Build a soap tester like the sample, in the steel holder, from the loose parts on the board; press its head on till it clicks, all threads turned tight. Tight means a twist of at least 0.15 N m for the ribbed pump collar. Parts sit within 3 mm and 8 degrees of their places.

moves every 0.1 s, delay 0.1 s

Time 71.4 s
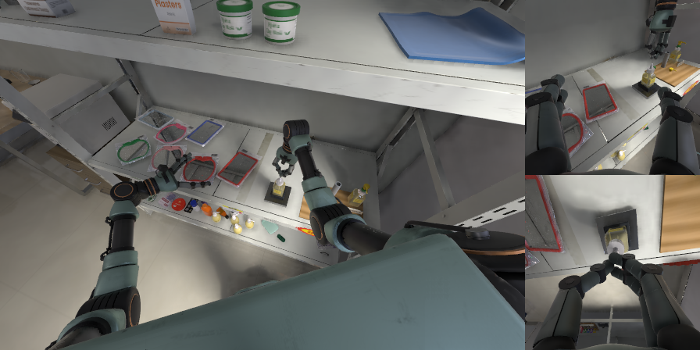C554 R518657372488599499588510454000t500494645i512503646m488504646e545617297 L433637360574525562561514422126t500575645i512426647m488426647e413623247

R552511508503486496500t500478501i500524501m500521501
R557512509503484495500i500518500m500517500
R558516509504482494500
R554522509504481494500
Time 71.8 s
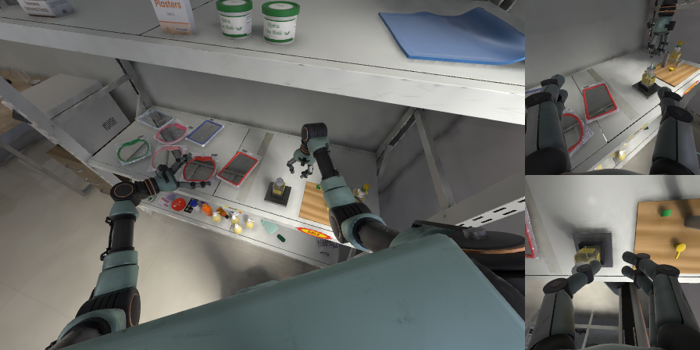C554 R541664376494600500596506473034t500473646i512525647m488523647e559617298 L433637360574525562561514422126t500575645i512426647m488426647e413623247

R552528508504481494500
R545534507504483495500
R537538506504486496500
R525535504503489496500
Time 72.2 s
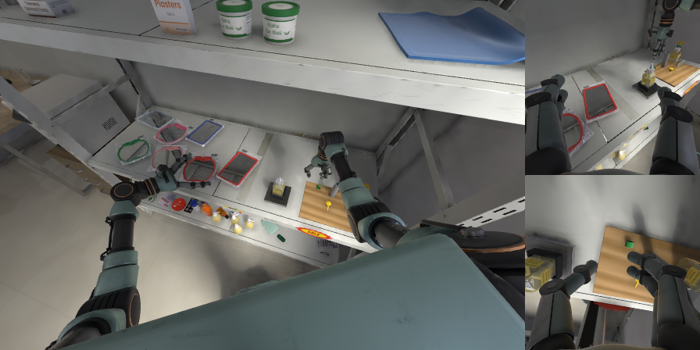C554 R564676380501600505600499500042t500470646i512529647m488529647e570615297 L433637360574525562561514422126t500575645i512426647m488426647e413623247

R513527502502492497500
R503514500
hold
hold
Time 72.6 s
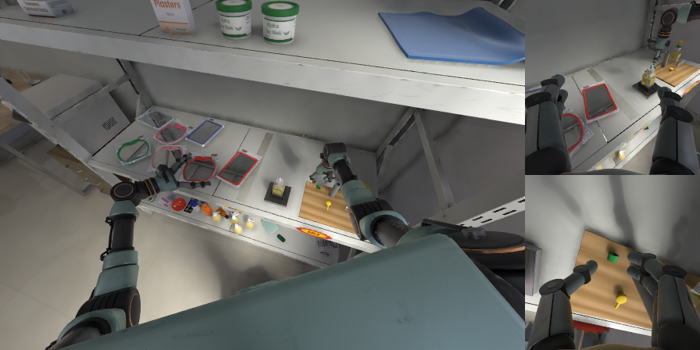C554 R571689381504600508599495513042t500470646i512529647m488529647e570614298 L433637360574525562561514422126t500575645i512426647m488426647e413623247

R500499498501500500500
hold
hold
hold
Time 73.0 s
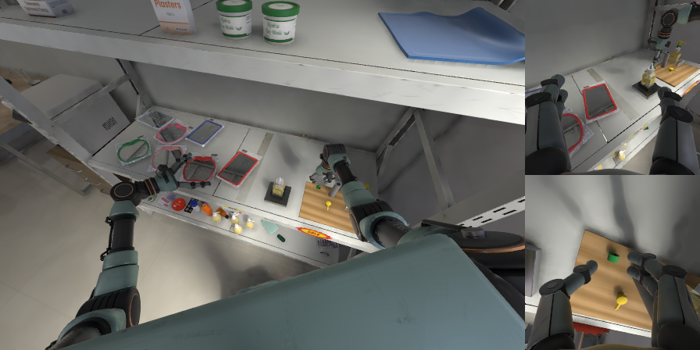C554 R571689381504600509599495513042t500470646i512529647m488529647e571615298 L433637360574525562561514422126t500575645i512426647m488426647e413623247

hold
hold
R501502501497501500500
R502506501495501501500
R501512501494501501500
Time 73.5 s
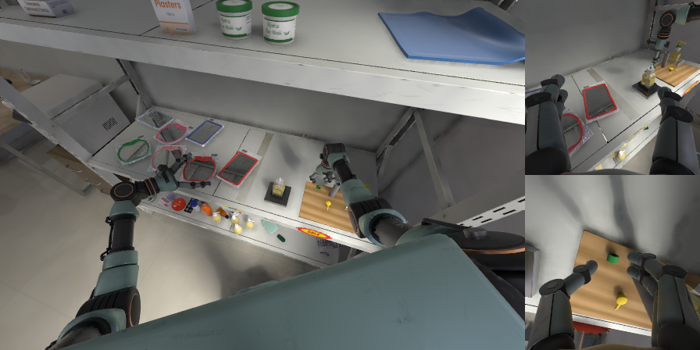C554 R572690382504600506599495512042t500470646i512529647m488529647e570614300 L433637360574525562561514422126t500575645i512426647m488426647e413623248

R501517501494501501500
R500516500
R500513498
R500511498
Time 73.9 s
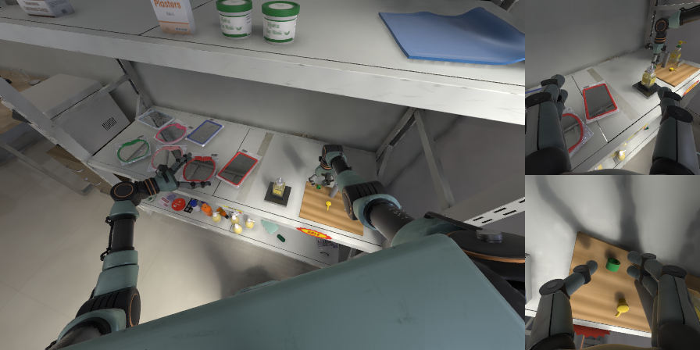C554 R572696382502600499599498511042t500470646i512529647m488529647e566607309 L433637360574525562561514422126t500575645i512426647m488426647e413623247

R500508498
hold
R500500499
hold
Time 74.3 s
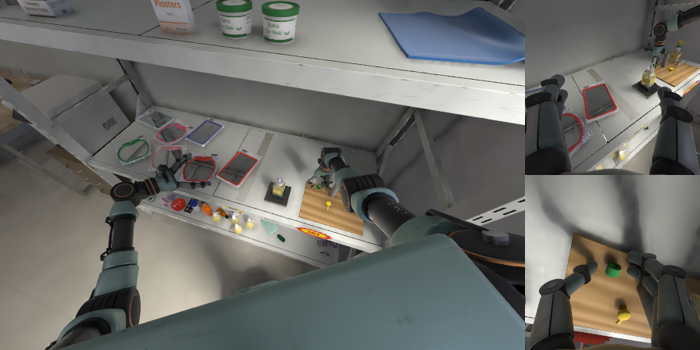C554 R572700382503600499599498511042t500470646i512529647m488529647e564603313 L433637360574525562561514422126t500575645i512426647m488426647e413623247

R500498498
hold
hold
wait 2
R500498497
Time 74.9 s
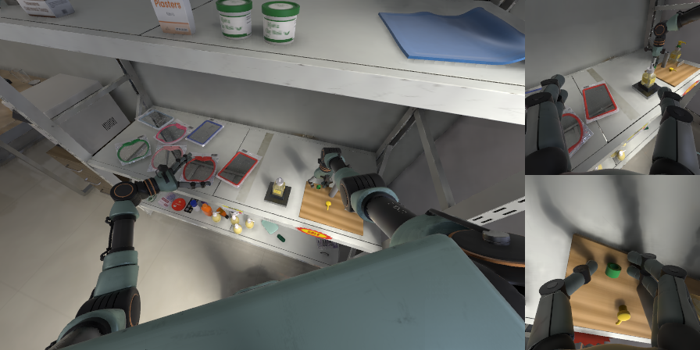C554 R572701382503600499599497511042t500470646i512529647m488529647e563603313 L433637360574525562561514422126t500575645i512426647m488426647e413623247

R500497497
hold
hold
hold
Rt500503502m500497501
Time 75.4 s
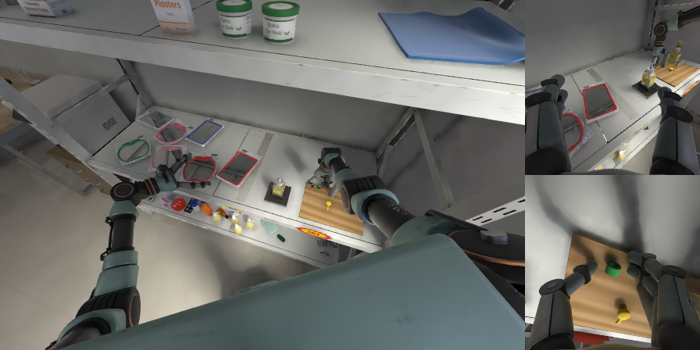C554 R572700382503600499599497511042t500470646i512529647m488529647e564604312 L433637360574525562561514422126t500575645i512426647m488426647e413623247

hold
Rt500503501
Rt500505500m500497501
Rt500506500m500497501
Rt500506500m500497501
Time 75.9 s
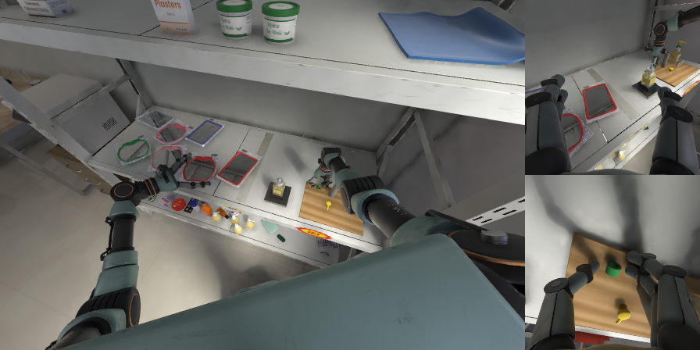C554 R572700382503600499599497511037t500473647i512529647m488526648e564604312 L433637360574525562561514422126t500575645i512426647m488426647e413623247

Rm500496500
Rm500495500
Rm500495499
Rm500495499
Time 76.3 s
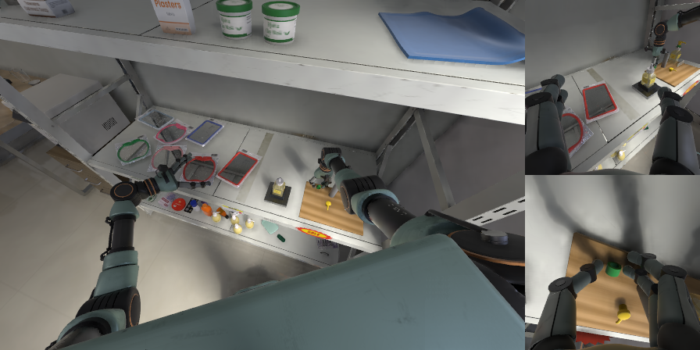C554 R572700382503600499599498511030t500478648i512529647m488522648e564604312 L433637360574525562561514422126t500575645i512426647m488426647e413623247

Rm500495499
Rm500495500
Rm500495500
Rm500495499
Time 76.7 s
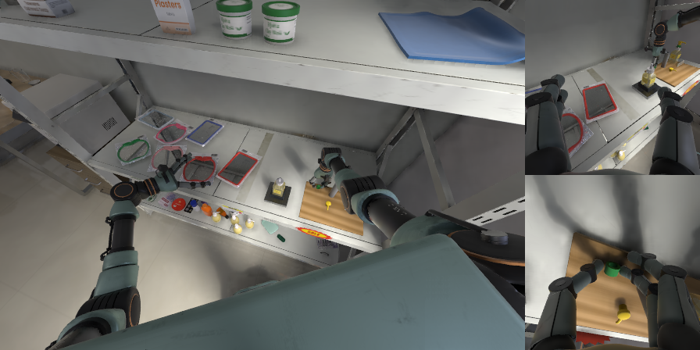C554 R572700382503600499599498511027t500478647i512529647m488517647e564604312 L433637360574525562561514422126t500575645i512426647m488426647e413623247

hold
Rm500498499
Rm500497499
Rm500496499
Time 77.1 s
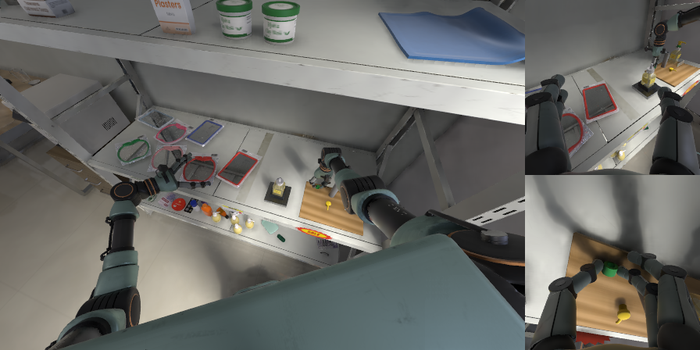C554 R572700382503600499599498511025t500478648i512529647m488513647e564604312 L433637360574525562561514422126t500575645i512426647m488426647e413623247

Rm500495498
Rm500495498
hold
hold
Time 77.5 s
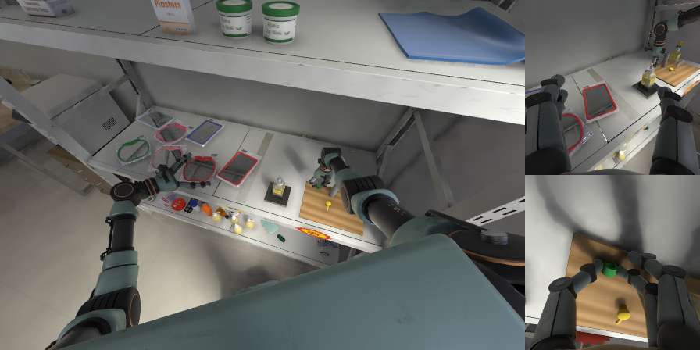C554 R572700382503600499599497511025t500478648i512529647m488511647e564604312 L433637360574525562561514422126t500575645i512426647m488426647e413623247

R499495498
R499490498
R499483498501497503500
R496476497503492508500m500497499
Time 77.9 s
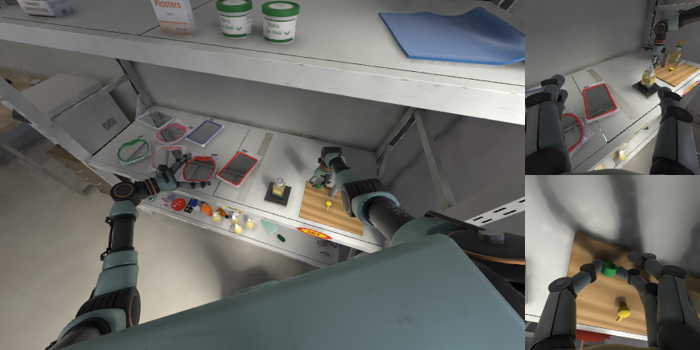C554 R572698382503600499599497511025t500478648i512529647m488511646e565606310 L433637360574525562561514422126t500575645i512426647m488426647e413623247

R490472495505486513500
R484472494507482517500
R481474494510481519500
R479476494512481520500
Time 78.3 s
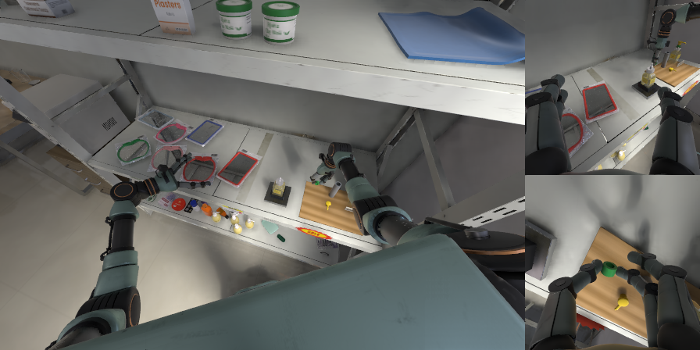C554 R568689381489599504596510526025t500478648i512529647m488511646e574612300 L433637360574525562561514422126t500575645i512426647m488426647e413623247

R478477494514481519500
R478479494515481518500
R478480493517482518500
R478481493519484517500
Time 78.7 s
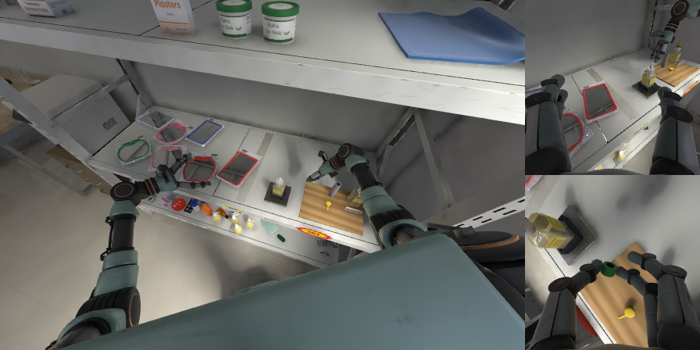C554 R557678379456589516576527559025t500478648i512529647m488511646e583614290 L433637360574525562561514422126t500575645i512426647m488426647e413623247

R479482493520486516500
R478482494521488516500
R478483494522490515500
R476484493524491514500
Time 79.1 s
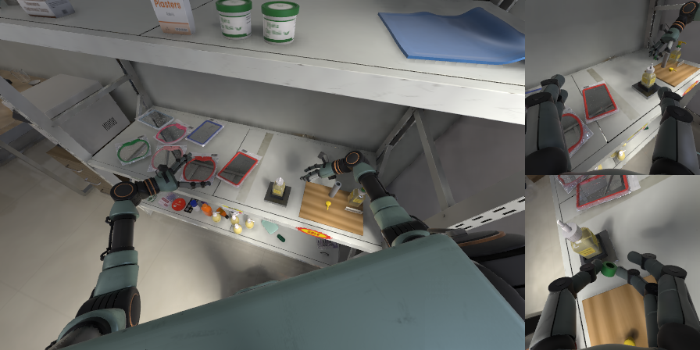C554 R547670377433569528555521581025t500478648i512529647m488511646e589615282 L433637360574525562561514422126t500575645i512426647m488426647e413623248

R475484493524492513500
R474484493524494513500
R473485493525497512500
R471485492526500511500
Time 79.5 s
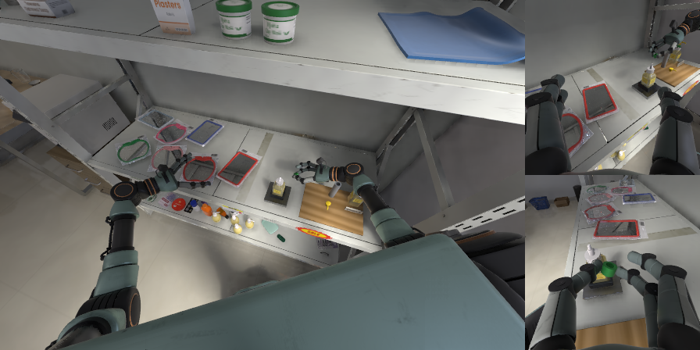C554 R536662375418541539542499591025t500478648i512529647m488511646e589618275 L433637360574525562561514422126t500575645i512426647m488426647e413623248

R470487491526502510500
R471491492524503509500
R477499494520504508500
R485506496515504505500
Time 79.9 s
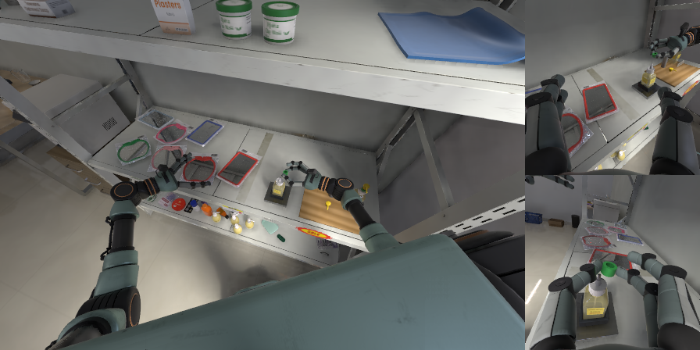C554 R525657372414515549545475586025t500478648i512529647m488511646e581624267 L433637360574525562561514422126t500575645i512426647m488426647e413623248

R493506497509503503500
R498502498
R500500499
hold
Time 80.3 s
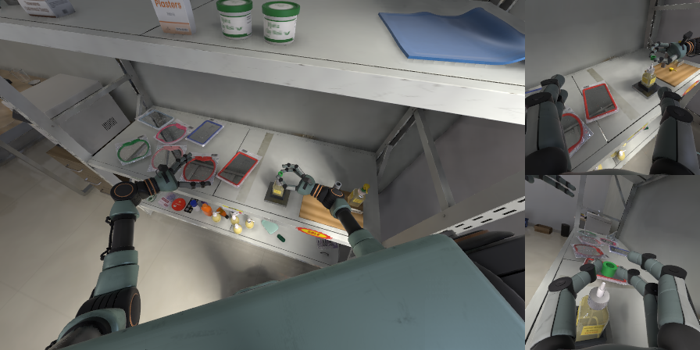C554 R519659371417499555552463577025t500478648i512529647m488511646e575626266 L433637360574525562561514422126t500575645i512426647m488426647e413623248

hold
hold
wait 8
R500500500
hold
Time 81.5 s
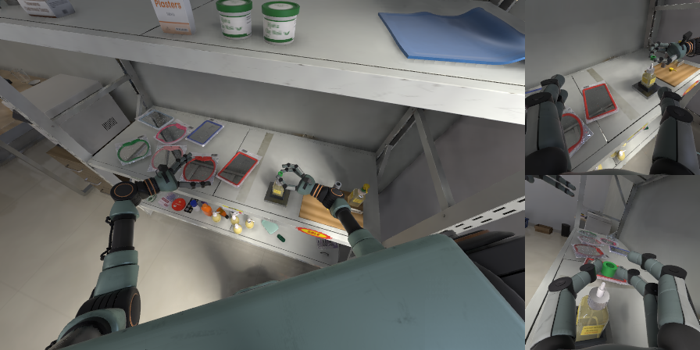C554 R519659371417500555551463577025t500478648i512529647m488511646e575626267 L433637360574525562561514422126t500575645i512426647m488426647e413623248

hold
hold
R501508498
R501518498501500500500
R501519499
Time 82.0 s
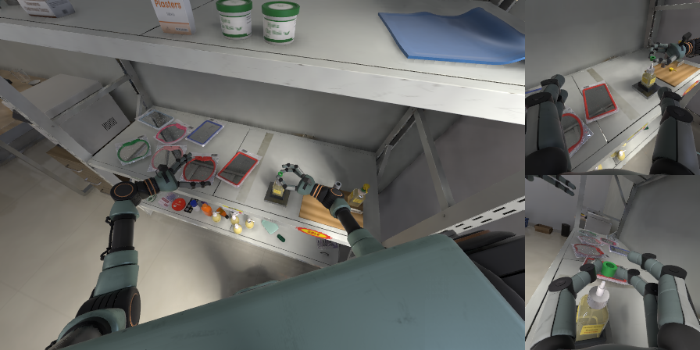C554 R519660372417500555551463577025t500478648i512529647m488511646e574626268 L433637360574525562561514422126t500575645i512426647m488426647e413623248

R500516499
R500513499
R500510499
R500505499
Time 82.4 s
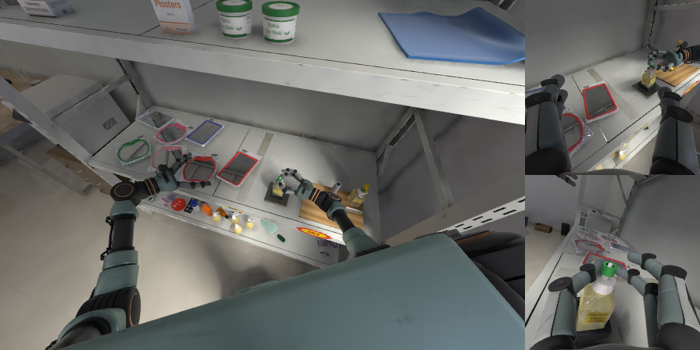C554 R519668371417499555552462577025t500478648i512529647m488511646e571626272 L433637360574525562561514422126t500575645i512426647m488426647e413623248

hold
hold
Rt500495500m500503500
Rt500497499
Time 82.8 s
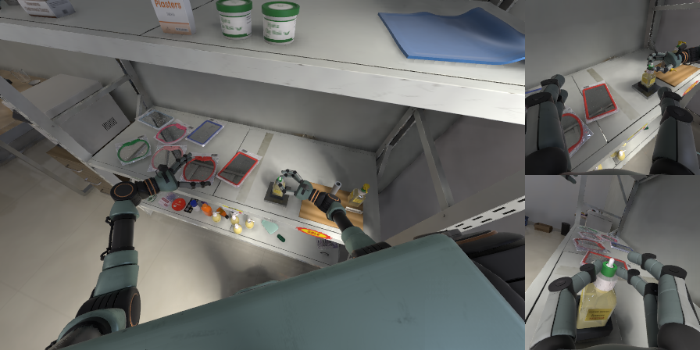C554 R519670372417499555551462577025t500477648i512529647m488511646e570626273 L433637360574525562561514422126t500575645i512426647m488426647e413623248

Rt500497499
Rt500497499m500503500
Rt500496499m500503499
Rt500495500
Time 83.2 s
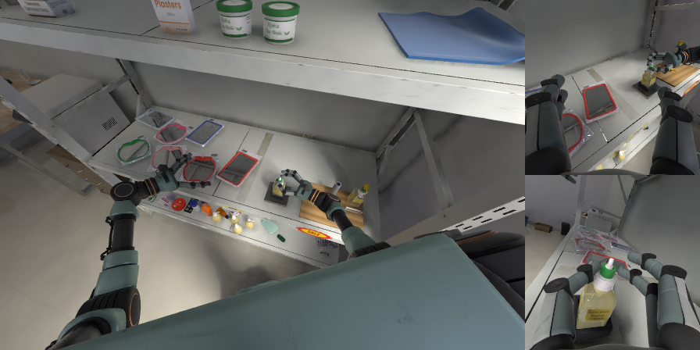C554 R519670372417499555551462577031t500474647i512529647m488514646e570626273 L433637360574525562561514422126t500575645i512426647m488426647e413623248

Rt500493501m500503500
Rt500492501m500504501
Rt500494500m500505501
Rt500499499
